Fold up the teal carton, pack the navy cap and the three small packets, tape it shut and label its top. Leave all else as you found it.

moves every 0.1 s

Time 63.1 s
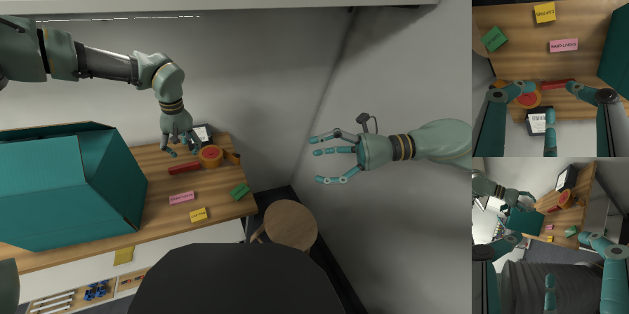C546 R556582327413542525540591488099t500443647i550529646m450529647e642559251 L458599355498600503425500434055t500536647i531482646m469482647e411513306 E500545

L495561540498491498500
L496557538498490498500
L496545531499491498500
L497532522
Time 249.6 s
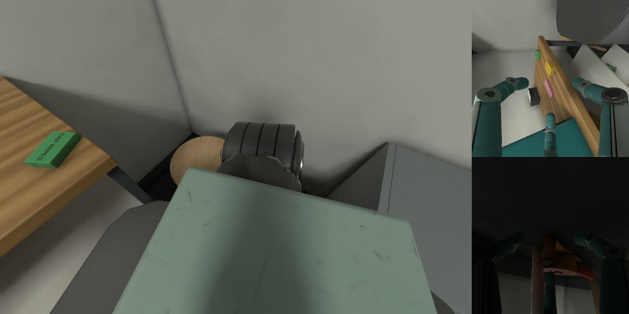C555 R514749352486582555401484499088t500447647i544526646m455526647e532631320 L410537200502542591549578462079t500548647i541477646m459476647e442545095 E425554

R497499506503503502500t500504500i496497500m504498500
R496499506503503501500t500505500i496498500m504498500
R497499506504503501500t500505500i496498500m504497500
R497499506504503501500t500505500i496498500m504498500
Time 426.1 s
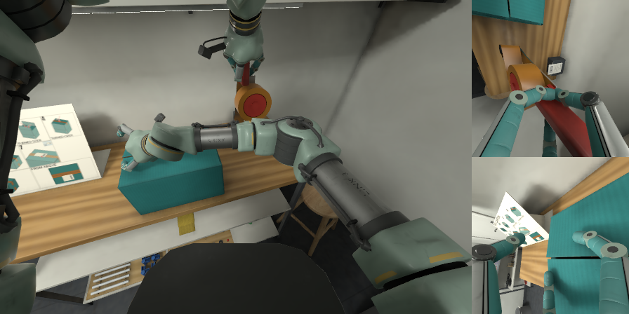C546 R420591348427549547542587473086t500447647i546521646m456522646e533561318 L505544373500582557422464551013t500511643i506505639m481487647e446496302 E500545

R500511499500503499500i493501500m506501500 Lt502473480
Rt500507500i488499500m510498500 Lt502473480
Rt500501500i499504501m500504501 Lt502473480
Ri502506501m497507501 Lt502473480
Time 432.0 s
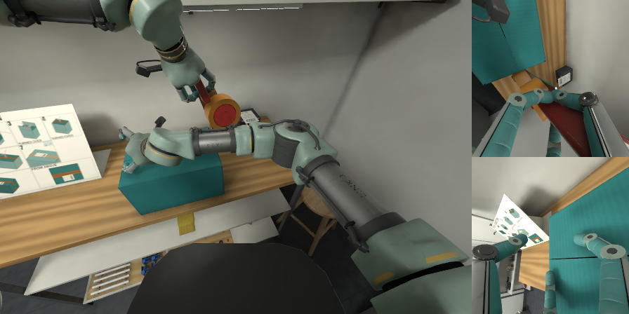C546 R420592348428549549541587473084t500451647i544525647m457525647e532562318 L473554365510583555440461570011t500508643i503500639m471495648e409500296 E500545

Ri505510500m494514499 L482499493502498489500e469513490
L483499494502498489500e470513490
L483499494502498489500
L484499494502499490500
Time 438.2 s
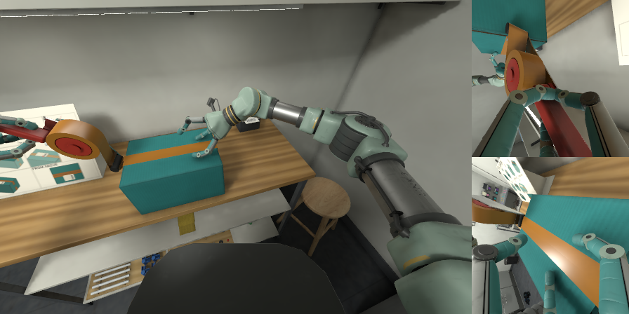C545 R465593360417556495556583503082t500451647i542523646m457524646e570561320 L372566335560525576423545546012t500511643i507506638m487482647e356569226 E500545

L493515496500498494500i472504478m532536464
L497511498i472504479
Ri505511501 L499505498500500497500i472503479m532537463
Rm504510500 Li472503480
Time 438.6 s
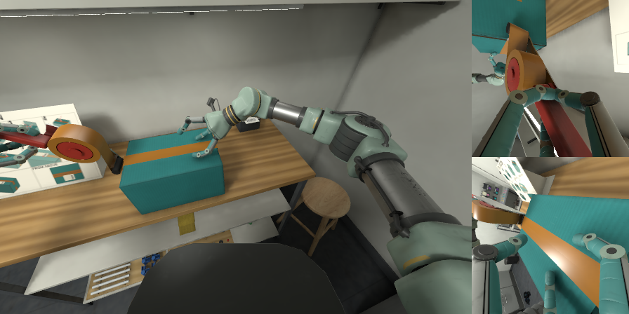C545 R465593360417556495556583503082t500451647i542524646m457524646e570561320 L371570335560523577424547545012t500511643i507506638m487482647e356572224 E500545

L501499499i472502480m531537463
Ri505512500 L501498499500500498500t500475482i472502481m531538463
Li473501481
Ri506512500 Lm530538464
L502498500499499498500i473500482
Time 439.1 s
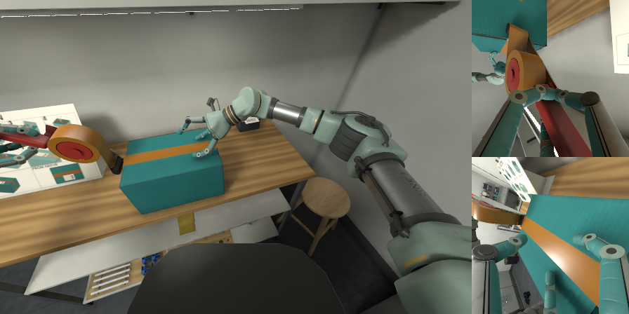C545 R465593360417556495556583503082t500451647i542524647m457524647e570561320 L371570335560523577425549545012t500511643i507506638m487482647e356572224 E500545

Rm503510500 L502500499497496497500m530539463e501504498
L504502499493493496500i473499482
Ri506512500 L506504499490489494500t500474482
L509504499490489493500i473498483m530540463
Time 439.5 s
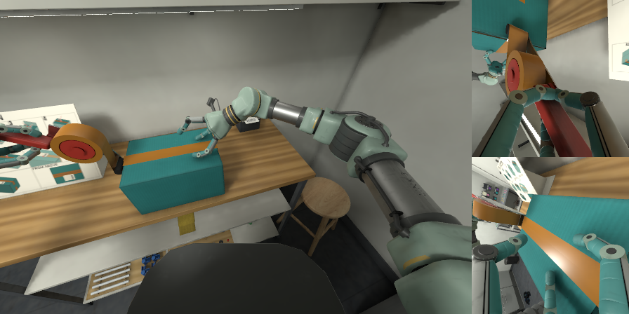C545 R465593360417556495556583503082t500451647i542524647m457525647e570561320 L371572335556526579424553537012t500511643i507506638m487482647e357572223 E500545

Rm503510500 L511502500494490493500
L511500500498491492500i473497483
L510499499502491490500t500475482i473496484m529541462
Ri507513500 L508499499503491490500i474495485e505515490
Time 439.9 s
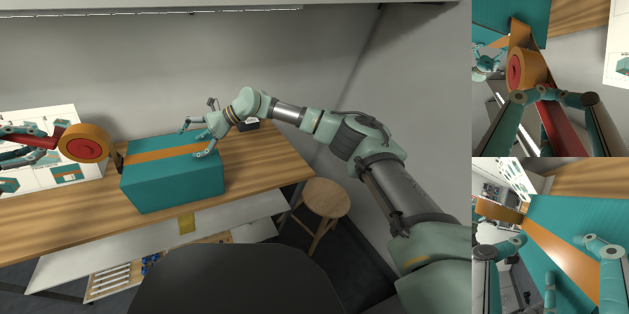C545 R465593360417556495556583503082t500451647i542524647m457525647e570561320 L374573335548525584425561525012t500511643i507506638m487482647e358574219 E500545

Lt500475483i474494486e504512493
Rm503510500 L505498500502497494500t500474482m529542461
L504497500i473493486
Li473492486m528543460
hold
Rm502510500 Li473491486
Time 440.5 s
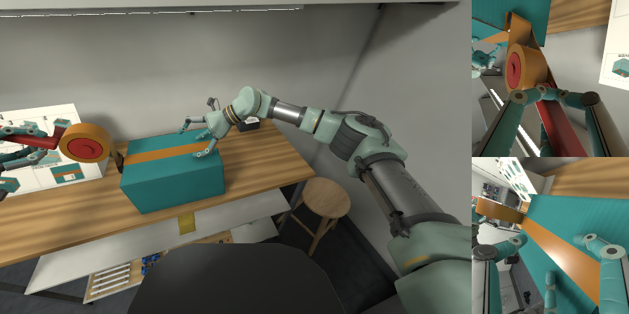C545 R465592360417556495556583503083t500451647i543525647m458525647e570561321 L374573335546523586425563523012t500511643i507507638m487482647e359576217 E500545

L504497500
L505496498501500497500
Ri507512500 L506495497i473490486
L507496496501501497500i472490486
L507499496500501498500
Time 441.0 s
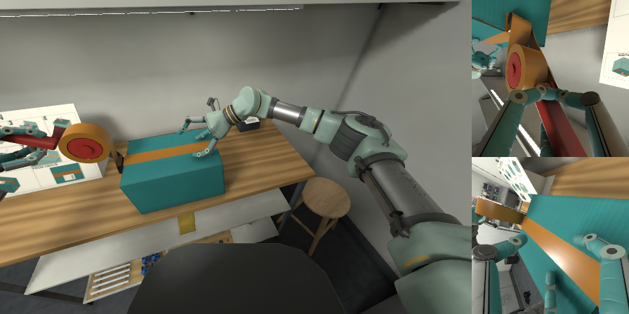C545 R465592360417556495556583503083t500451647i543525647m458525647e570561321 L375572334545524586425562523012t500511643i507507638m487482647e359576216 E500545

L507506497i472489486
Rm502509500 L507512499500501498500
Rm501509500 L507515500500501498500
L507515501m528544460e502508501
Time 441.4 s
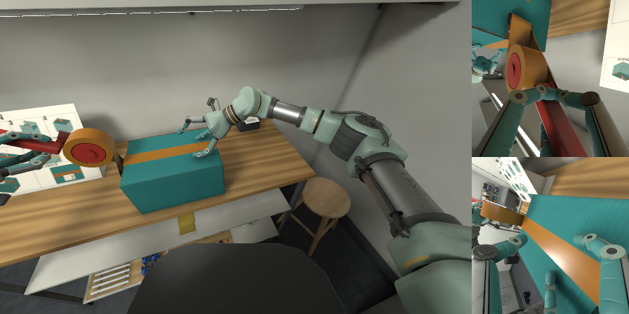C545 R465592360417556495556583503083t500451647i543525647m458525647e570561321 L375576334545526585424561522012t500511643i507507638m487482647e359576216 E500545

L506511501501501498500i472488486e502508501
L506507500e502508501
L505503500i471488486e502507501
Li471487486e501505502
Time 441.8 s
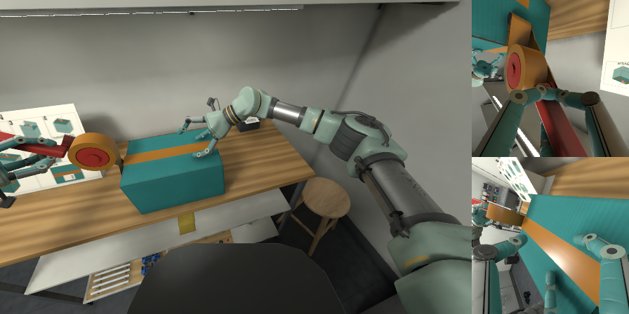C545 R465592360417556495556583503083t500451647i543525647m458525647e570561321 L376579334545526585423559523012t500511643i507507638m487482647e359577215 E500545

hold
hold
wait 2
L508494501500500499500
Rm500509500 L514489503498500504500
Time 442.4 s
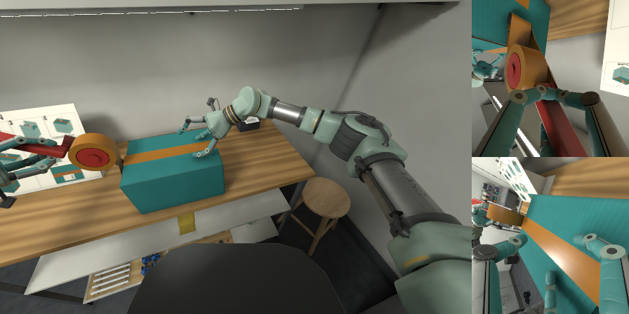C545 R465592360417556495556583503083t500451647i543525647m458525647e570561321 L376579334545527585423559523012t500511643i507507638m487482647e359577215 E500545

Ri508512500 L523481506497500511500
L531476508495500516500e492473515
L531476508496500516500m528544459e493475517
L526479506496500512500
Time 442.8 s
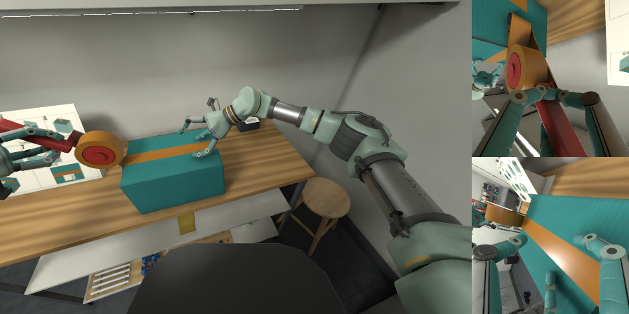C545 R465593360417556495556583503083t500451647i543525647m458525647e570561321 L382574336539538584413546520012t500511643i507507638m487482647e357569219 E500545

L518487504498500507500
L511492502
hold
hold
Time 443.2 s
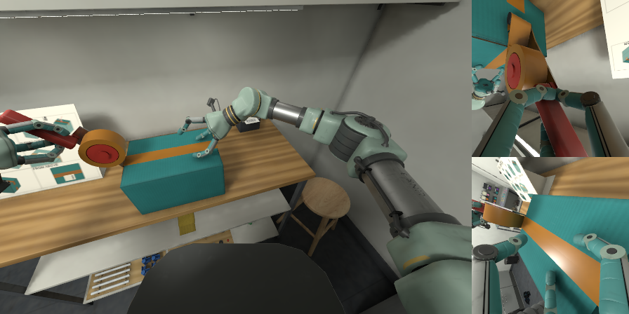C545 R465593360417556495556583503083t500451647i543525647m458525647e570561321 L386572336536544583410539519012t500511643i507507638m487482647e356566221 E500545

hold
hold
Rm499508500
hold
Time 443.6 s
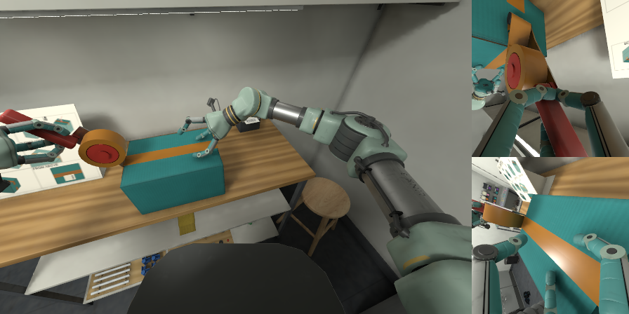C545 R465593360417556495556583503083t500451647i543525647m458525647e570561321 L386571336536544583410538519012t500511643i507507638m487482647e356566221 E500545

L503498500501501497500
L501498500501502498500
L497497500501503499500
L491495499502505502500
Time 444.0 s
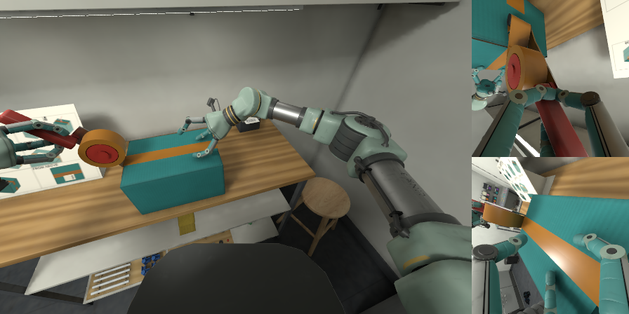C545 R465593360417556495556583503083t500451647i543525647m457525647e570561320 L385572336537544582410538520012t500511643i507507638m487482647e356566221 E500545

L484493498502507504500
L479491497503509506500
L476491497502510507500m528544460
L476490496502511508500
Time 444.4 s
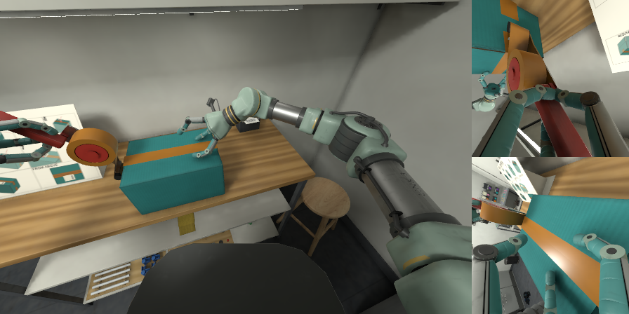C545 R464593360417556495556583503083t500451647i543525647m457525646e569561320 L378570336541545579410530530012t500511643i507506638m486482647e356565222 E500545

R501507500 L479487497502510508500
R501506500i509512500 L484482498502508507500i472487486
R501500500m499508500 L492474499501506507500t500475483m528543461
R501488500 L500465500500504505500
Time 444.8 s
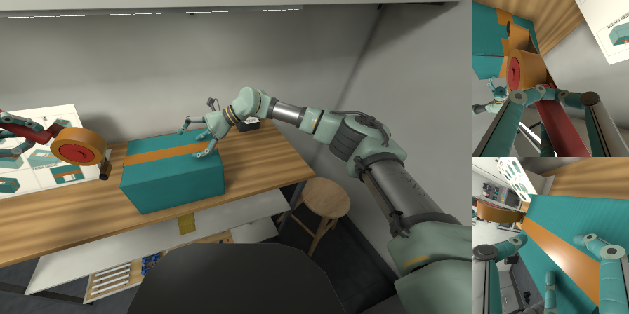C545 R464593360417556495556583503083t500451647i542525647m457525647e570561320 L374566335544547576410523538012t500511643i507506638m486482647e355563225 E500545

R501480500i509512500 L506458501499502505500
R502481500 L510454502499501504500
Ri502501499m500496500 L511453501499500503500
Ri495492500m500493500 L511454500500500503500
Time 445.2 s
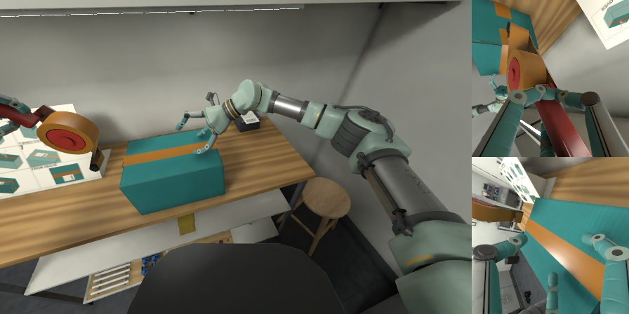C546 R465588360417556495556583503092t500451647i550534647m456530647e570558320 L376551335543551575410518539012t500511643i507506638m486482647e355557229 E500545

Ri493490500 L510459499500500502500i471488486
Ri494492500 L508468500500500502500
L506478500
R501499498
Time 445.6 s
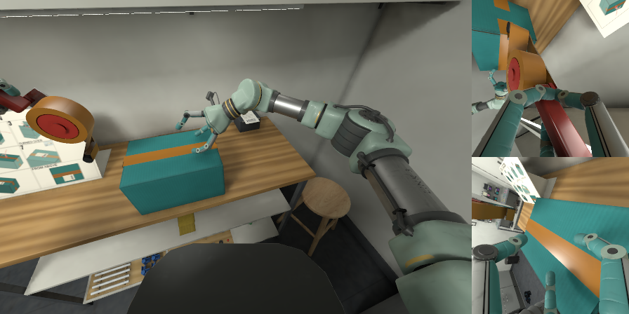C546 R465588360417556495556583503084t500451647i544525647m456525647e570557320 L378543336541553574409516539012t500511643i507506638m486482647e355553234 E500545

hold
hold
hold
L501497498500500500500
Li472487486
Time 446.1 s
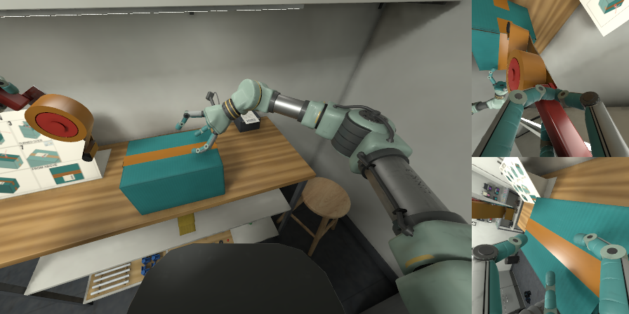C546 R465588359417556495556583503084t500451647i543525647m456525647e570557320 L378542336541553574409515539012t500511643i507506638m486482647e355552235 E500545

hold
hold
R506498497 L509497498500500500500
R511497495500501501500t500499500 L519496497500500501500i471488486
R522497492500502501500 L538495496499500503500
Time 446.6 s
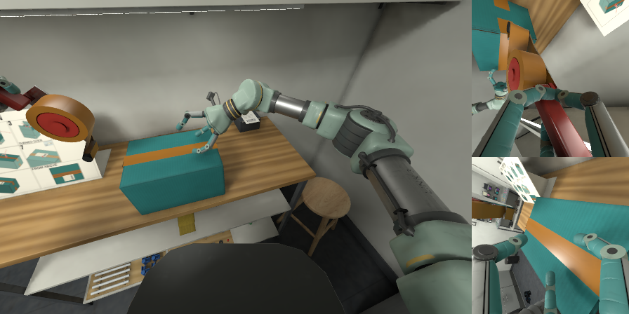C546 R466588359417556495556583503084t500451647i543525647m456525647e572557319 L380542336540553574409515539012t500511643i507506638m486482647e355552235 E500545

R533496488500504502500t500498500i501501500m499500500 L555494495499500506500
R545495484501505502500 L569493494499500507500
R553495481501505502500t500498500i502501500 L577493494499500508500
R557494479500506503500m499501500 L580493493499500508500
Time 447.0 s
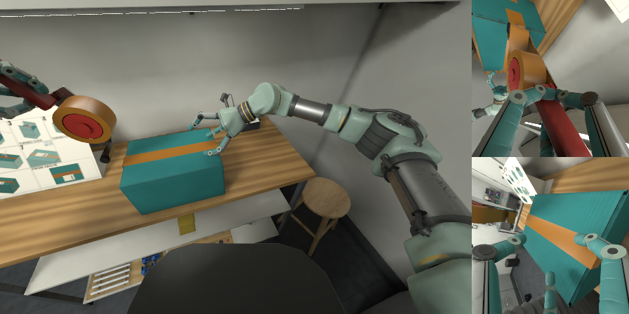C546 R475587356416555499555584501086t500449647i544525647m456525647e585558316 L395541335537557574408509539012t500511643i507506638m486482647e355549239 E500545

R559494478500506503500m498501500 L581493493498501508500e509466537
R559494478500506503500t500499500 L581493493498501508500e513459542
R559495478500506503500t500498500i502501500m498501500 L581492493498501509500e519450546
R559495478500506503500 L581492493498501509500
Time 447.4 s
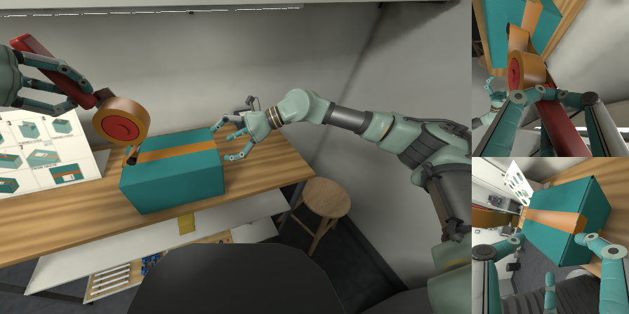C546 R495585349415552506552585498089t500447647i545526647m454526647e604558306 L423539333530562572408500539012t500511643i507505638m486482647e358537251 E500545

R560495478500506503500t500498500i502501500m498501500 L581492493498500509500
R560494478500506503500m499501500 L581492493498501508500i472488486
R560494478500505503500t500498500i502501500m499501500 L581492493498501508500
R559494478500505503500t500499500i501501500m499501500 L581493493498501508500e561439554
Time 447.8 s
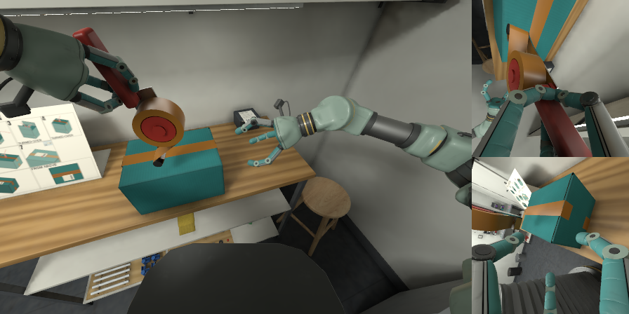C546 R513583343414549511549587494093t500445647i547527647m453527647e620559293 L447537331524567570409491540012t500510643i507505638m486482647e370518268 E500545

R559494478501505503500t500498500i502501500m498501500 L581493493498501508500e570440550
R559494479500506503500t500499500 L581493493497501508500e578443545
R559495478500506503500t500498500m498501500 L581493493497501508500m528543461e583449540
R559494479500506503500t500499500i501501500 L581493493497501508500
